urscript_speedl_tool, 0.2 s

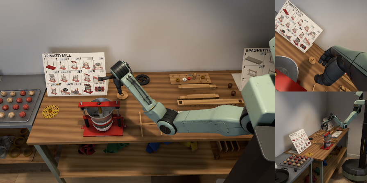R -114 885 897, 2 100 -1, -5 1 100, 45, tips 19 24 149, 30 88 150, 8 89 150, -14 48 80. Base. Camera 1948, -1 72 70, 100 2 0

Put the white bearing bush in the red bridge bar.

speedl(in_tool([-0.192, 0.128, 0.048, -0.02, -0.01, -0.05]), a=5)
rq_move(154)
set_thumb([0.000, 0.000, 0.000])
set_index([0.000, 0.000, 0.000])
set_middle([0.000, 0.000, 0.000])
set_ring([0.000, 0.000, 0.000])
set_base([0.000, 0.000, 0.00])
